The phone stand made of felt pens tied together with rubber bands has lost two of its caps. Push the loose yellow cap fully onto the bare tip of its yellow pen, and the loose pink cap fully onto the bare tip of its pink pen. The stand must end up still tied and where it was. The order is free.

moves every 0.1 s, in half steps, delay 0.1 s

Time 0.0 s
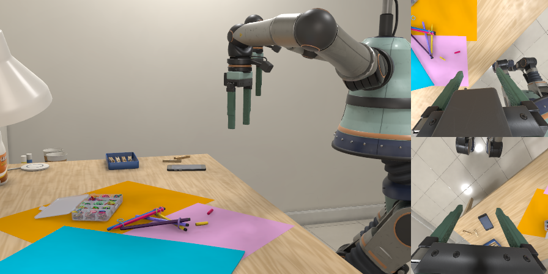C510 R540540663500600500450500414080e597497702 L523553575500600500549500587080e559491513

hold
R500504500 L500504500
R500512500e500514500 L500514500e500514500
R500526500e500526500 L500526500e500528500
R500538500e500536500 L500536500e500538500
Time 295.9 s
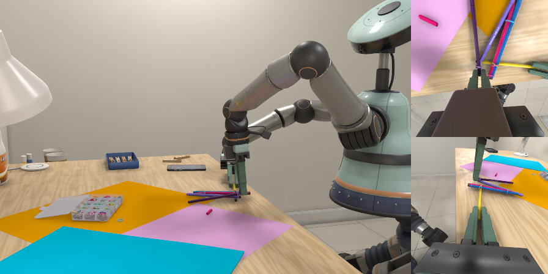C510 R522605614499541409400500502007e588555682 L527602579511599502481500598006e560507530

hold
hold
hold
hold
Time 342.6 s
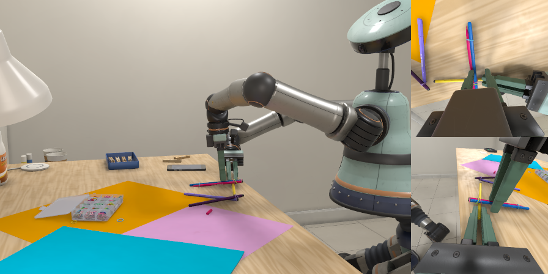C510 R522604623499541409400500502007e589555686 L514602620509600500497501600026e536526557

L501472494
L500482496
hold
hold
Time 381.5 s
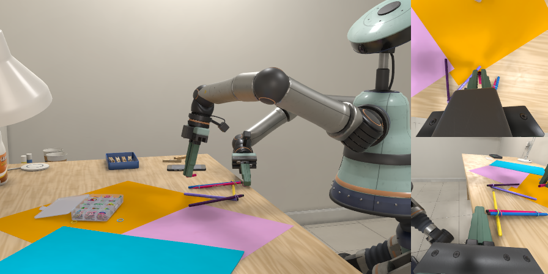C510 R533604615501536407400500499000e591549692 L485594596478597489458500591008e541523543

L467534551500534500500
L471536542502532501500
L476538529502522501500
L484536517502512501500
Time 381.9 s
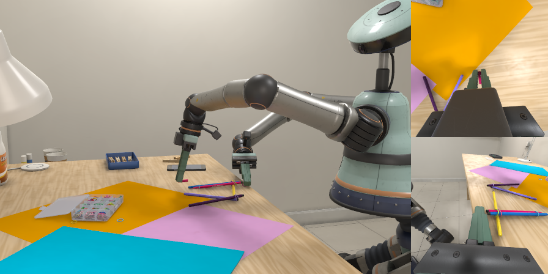C510 R533604615501536407400500499000e591549692 L479601606476597495481501598008e536527553

L492526508
L497516501
L500514500
L501514498
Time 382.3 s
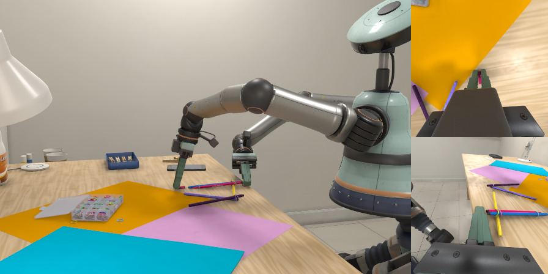C510 R533604615501536407400500499000e591549692 L477606608476597496484500599008e534530555

hold
hold
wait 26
R498502495 L503504497
R495504491 L504500495
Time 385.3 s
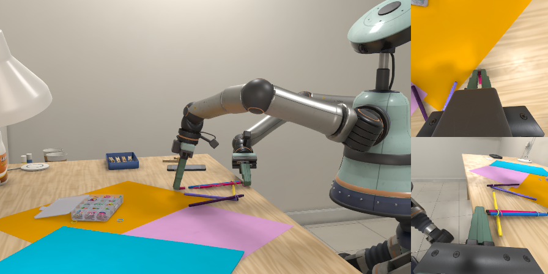C510 R533604615501536407400500499000e591549692 L477607608475597496484500599008e534530555

R494504493 L507498494
R495502498 L509498495
L509500500
L511500500
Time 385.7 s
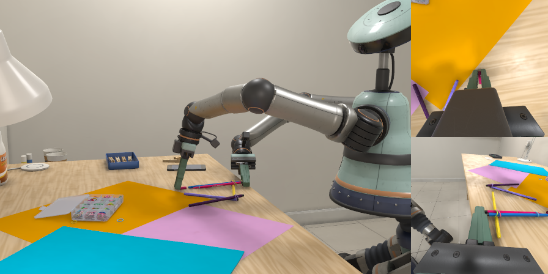C510 R532604614501536407400500499000e591550691 L478606607476597496484500599008e535530554

L513500501
L514500502
L514500504
L514500502
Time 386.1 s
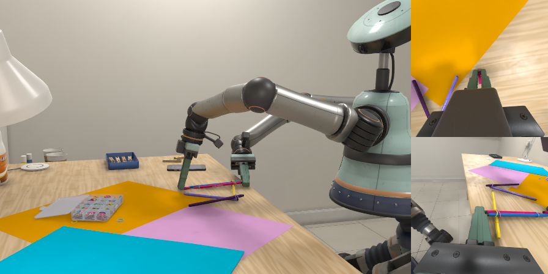C510 R532604614501536407400500498000e591550691 L481606607476597496484500599008e535529553

L513500501
R496500500500500500500 L514500502
L516500503499500497500
R493500501 L518502504
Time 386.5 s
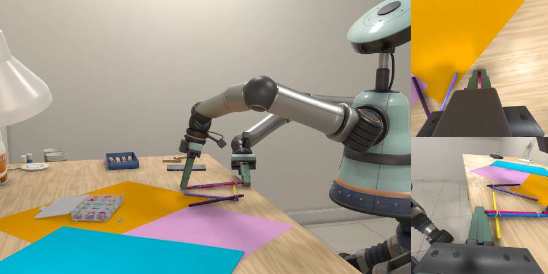C510 R533604614503536407400500497000e591550691 L483606607474597496484500599008e536528552

L517502505
L515504505
hold
hold
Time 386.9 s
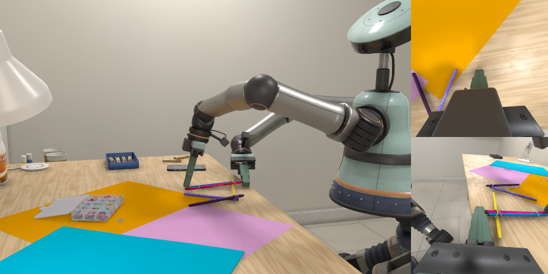C510 R532604614502536407400500498000e591550690 L485605608475597496484500599000e536527552

hold
L500500500500500500500
hold
R500500500
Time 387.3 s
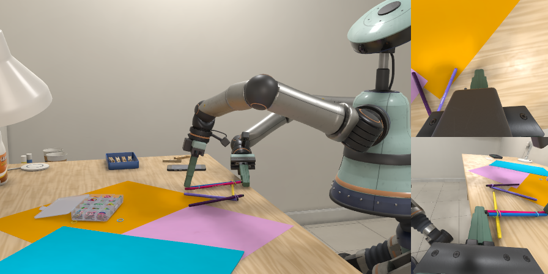C510 R532604614502536407400500498000e591550690 L485605608475597496484500599000e536527552

hold
hold
hold
hold
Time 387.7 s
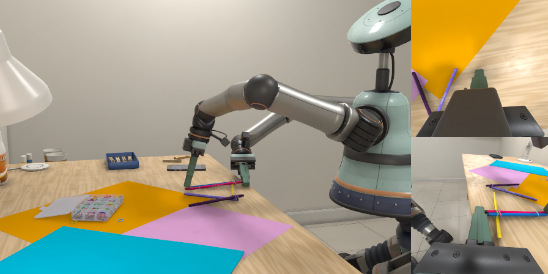C510 R532604614502536407400500498000e591550690 L485605608475597496484500599000e536527552

hold
hold
hold
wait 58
L498496499
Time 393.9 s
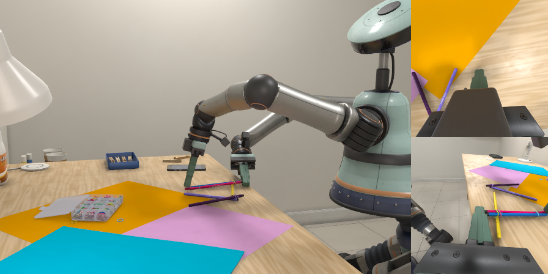C510 R532604614502536407400500498000e591550690 L485605608475597496484500599000e536527552

L496492498501500498500
L487492499502494490500
L479494497503490479500
L477500498505488474500
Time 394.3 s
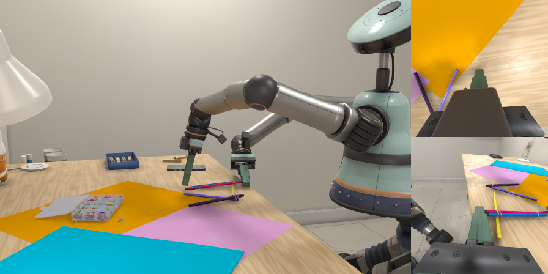C510 R532604614502536407400500498000e591550690 L483604608480598496481500598000e536527553

L479502497507486475500
L486510498507486475500e489516539
L489514500506488476500e494504548
L493512501504494486500e500496535
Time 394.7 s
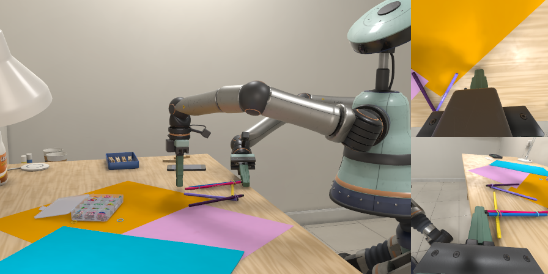C510 R532604614502536407400500498000e591550690 L479605607500600500471500596000e533532560

L497510501502498496500
L500510500
L501512498
hold
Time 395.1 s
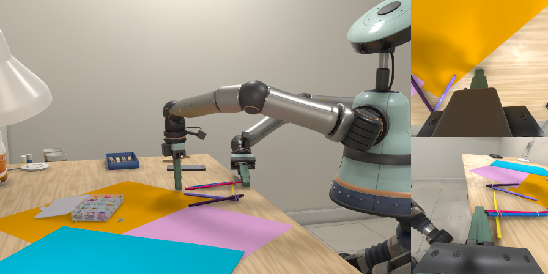C510 R532604614502536407400500498000e591550690 L479607607504600501469500595000e533532565

hold
hold
hold
hold
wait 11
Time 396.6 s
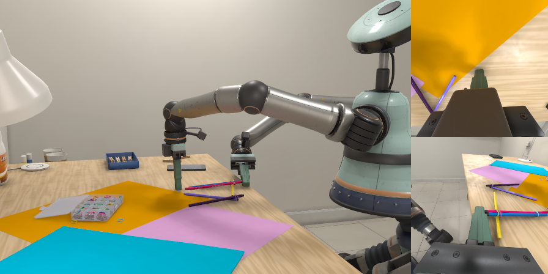C510 R532604614502536407400500498000e591550690 L479607607503600501469500595000e533532565

hold
hold
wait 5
R500500500500502500500 L503504497
R500500500500506500500 L506502496
